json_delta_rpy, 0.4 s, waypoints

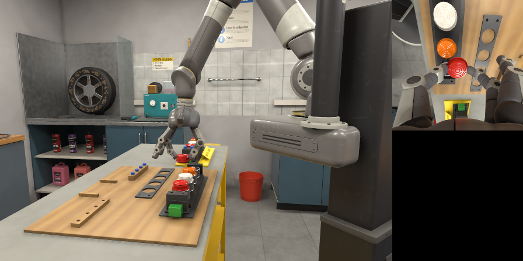R 453 200 133, 3 4 -100, 67 74 5, 40, tips 0 -33 175, 30 95 176, 0 30 177, -30 95 177. Base. Camera -387 689 369, 83 -54 -15, -55 -84 -1

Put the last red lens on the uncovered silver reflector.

{"arm": {"position": {"x": 3.5, "y": -41.9, "z": -16.3}, "rotation": {"roll": -0.4, "pitch": 0.1, "yaw": -0.1}, "grip": 0.16, "thumb": {"thumb_x": 0.0, "thumb_y": 11.4, "thumb_z": -2.9}, "index": {"index_x": 0.0, "index_y": 0.6, "index_z": -0.2}, "middle": {"middle_x": 0.0, "middle_y": -16.9, "middle_z": -4.9}, "ring": {"ring_x": 0.0, "ring_y": 0.6, "ring_z": -0.7}}}
